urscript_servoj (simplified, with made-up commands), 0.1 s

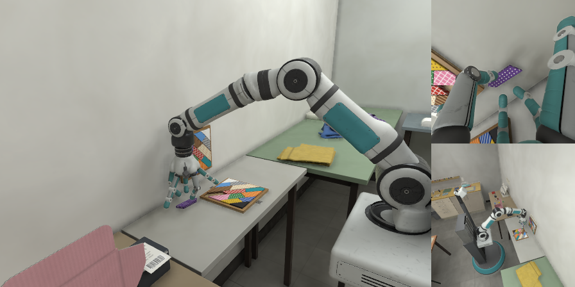R joints -9 41 77 0 61 18, 689 106 45, 0 0 -100, 99 -16 0, 41, tips 0 -29 146, 113 -36 129, 17 23 147, -17 23 147, -113 -37 129. Torso joints 412. Base. Camera 48 778 542, 57 -76 -32, -81 -59 -4
servoj([-0.1641, 0.7192, 1.3478, 0.0026, 1.0718, 0.3213])
rq_move(189)
set_thumb([0.000, -0.029, 0.146])
set_index([0.113, -0.036, 0.129])
set_middle([0.017, 0.023, 0.147])
set_ring([-0.017, 0.023, 0.147])
set_little([-0.113, -0.037, 0.129])
set_torso([0.412])
set_base([0.000, 0.000, 0.0000])

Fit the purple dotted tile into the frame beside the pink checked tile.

servoj([-0.1674, 0.7251, 1.3438, 0.0055, 1.0664, 0.3121])
rq_move(188)
set_thumb([0.000, -0.028, 0.146])
set_middle([0.017, 0.023, 0.146])
set_little([-0.112, -0.036, 0.130])
set_base([0.000, 0.000, 0.0003])
